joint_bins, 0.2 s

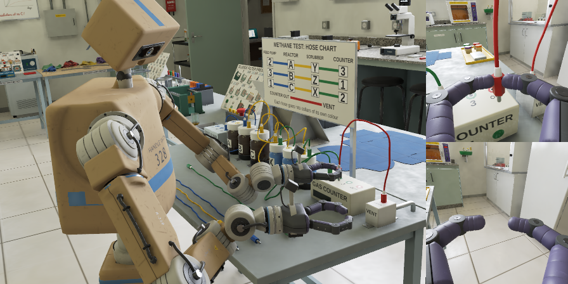R joints 32 38 -75 120 73 -36 100, 516 -241 185, 100 0 0, 0 -100 0, 26, tips 0 -22 130, 0 21 130. L joints 43 14 -81 82 69 -37 114, 600 154 141, 100 7 0, 7 -100 0, 7, tips 0 13 129, 0 -11 131. Torso joints 444. Base. Camera 253 -1147 629, -2 96 -28, 100 0 -7

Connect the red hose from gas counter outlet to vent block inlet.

128 128 128 128 128 128 128 52 128 128 128 128 128 128 131 124 137 101 107 136 151 0 128 128 128 128 128 128 128 128 128 128
